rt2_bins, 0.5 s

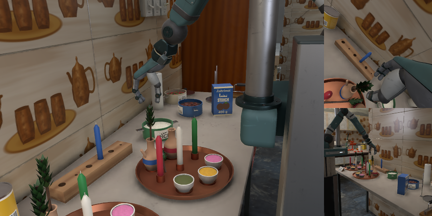R 179 514 264, 8 -7 -99, 12 99 -6, 43, tips 15 18 125, 24 76 126, 6 75 125. Base. Camera -639 168 529, 89 33 -32, 33 -94 -5

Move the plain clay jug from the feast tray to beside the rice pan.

0 177 109 115 136 138 85 142 128 128 128 128 128 128 128 128 128 128 128 128
